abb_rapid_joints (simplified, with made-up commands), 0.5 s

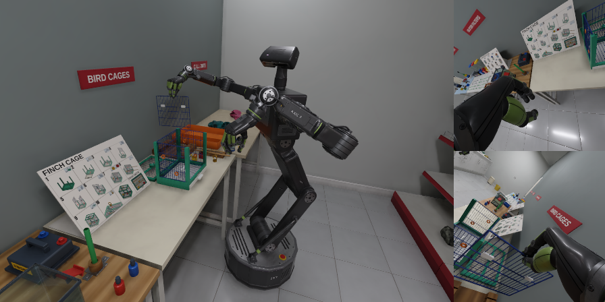R joints 98 65 -80 72 131 -62 -55, 575 -342 410, 33 28 -90, 50 75 42, 0, tips 15 37 125, 24 49 125, 6 52 124, -10 42 58, -22 41 52. L joints 141 96 -111 123 85 -85 27, 374 408 356, -1 1 -100, -100 0 1, 23, tips 15 -28 124, 23 -65 126, 6 -66 125, -10 -40 66, -21 -38 59. Torso joints 474. Base. Camera 596 1144 691, -23 -88 -41, -97 23 5
T_ROB_R: MoveAbsJ [97.9,65.3,-79.7,72.4,131.4,-61.6,-54.7], v10, fine, tool0;
T_ROB_R: g_MoveTo 0.0;
T_ROB_R: Set_thumb [14.8,37.0,124.8];
T_ROB_R: Set_index [23.6,49.4,125.3];
T_ROB_R: Set_middle [6.1,51.6,124.2];
T_ROB_R: Set_ring [-10.1,42.3,57.6];
T_ROB_R: Set_little [-21.7,41.1,52.0];
T_ROB_L: MoveAbsJ [140.5,96.1,-111.1,122.5,84.7,-84.8,26.5], v10, fine, tool0;
T_ROB_L: g_MoveTo 22.6;
T_ROB_L: Set_thumb [15.3,-27.8,124.3];
T_ROB_L: Set_index [23.5,-65.2,125.7];
T_ROB_L: Set_middle [6.1,-65.6,125.1];
T_ROB_L: Set_ring [-9.9,-40.2,65.7];
T_ROB_L: Set_little [-21.1,-38.5,59.1];
Set_torso [473.6];
Set_base [0.0,0.0,0.0];

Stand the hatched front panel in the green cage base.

T_ROB_R: MoveAbsJ [112.5,68.1,-89.1,101.3,97.6,-47.3,-1.6], v300, fine, tool0;
T_ROB_R: Set_thumb [15.9,46.1,121.9];
T_ROB_R: Set_index [23.6,49.6,124.5];
T_ROB_R: Set_middle [5.7,48.9,123.0];
T_ROB_R: Set_ring [-10.2,42.3,57.7];
T_ROB_R: Set_little [-21.3,40.7,52.2];
T_ROB_L: MoveAbsJ [140.6,96.0,-111.1,122.4,84.8,-84.8,26.5], v10, fine, tool0;
T_ROB_L: Set_thumb [15.4,-27.9,124.3];
T_ROB_L: Set_middle [6.0,-66.3,125.2];
T_ROB_L: Set_ring [-9.9,-40.2,65.9];
T_ROB_L: Set_little [-20.9,-38.5,59.1];
Set_torso [472.3];
